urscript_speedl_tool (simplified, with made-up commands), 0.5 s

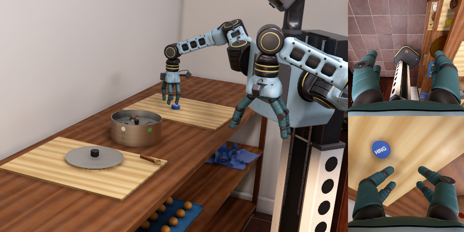R 27 682 2371, 0 100 -1, 34 -1 -94, 47, tips 19 -32 131, 19 32 131, -19 31 131, -19 -31 131. L 244 429 1295, 0 100 0, -91 0 41, 112, tips 19 66 131, 19 -66 131, -19 -66 131, -19 66 131. Base. Camera 1536, 2 30 95, 100 -6 0

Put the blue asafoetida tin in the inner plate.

right: speedl(in_tool([0.069, -0.086, 0.026, 0.00, 0.00, 0.23]), a=5)
right: rq_move(146)
right: set_thumb([0.000, 0.000, 0.000])
right: set_index([0.000, 0.000, 0.000])
right: set_middle([0.000, 0.000, 0.000])
right: set_ring([0.000, 0.000, 0.000])
left: speedl(in_tool([-0.001, 0.000, 0.000, 0.00, 0.00, 0.00]), a=5)
left: rq_move(0)
left: set_thumb([0.000, 0.000, 0.000])
left: set_index([0.000, 0.000, 0.000])
left: set_middle([0.000, 0.000, 0.000])
left: set_ring([0.000, 0.000, 0.000])
set_base([0.000, 0.000, 0.000])
